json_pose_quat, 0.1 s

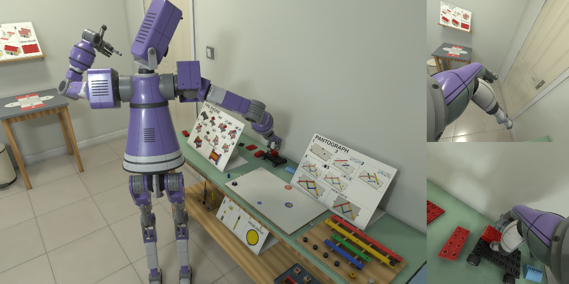R 210 -671 38, 0 -1 -100, 48 -88 1, 25, tips 17 27 124, 25 67 124, 8 67 123, -10 43 56. L 530 229 580, 41 -64 -65, -81 -58 6, 96, tips 15 12 123, 21 -106 124, 4 -106 125, -13 -107 122. Base. Camera -1324 -158 981, 87 -9 -48, -10 -99 -1
{"right": {"position": [0.210, -0.671, 0.038], "rotation": [0.006, 0.968, 0.249, -0.004], "gripper": 0.025, "thumb": [0.017, 0.027, 0.124], "index": [0.025, 0.067, 0.124], "middle": [0.008, 0.067, 0.123], "ring": [-0.010, 0.043, 0.056]}, "left": {"position": [0.530, 0.229, 0.580], "rotation": [0.215, 0.814, -0.403, 0.360], "gripper": 0.096, "thumb": [0.015, 0.012, 0.123], "index": [0.021, -0.106, 0.124], "middle": [0.004, -0.106, 0.125], "ring": [-0.013, -0.107, 0.122]}, "base": [0.000, 0.000, 0.000]}

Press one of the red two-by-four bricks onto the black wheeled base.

{"right": {"position": [0.203, -0.670, 0.023], "rotation": [0.000, 0.969, 0.248, -0.009], "gripper": 0.010, "thumb": [0.021, 0.070, 0.102], "index": [0.022, 0.047, 0.117], "middle": [0.005, 0.047, 0.116]}, "left": {"position": [0.531, 0.226, 0.581], "rotation": [0.214, 0.814, -0.403, 0.359]}}
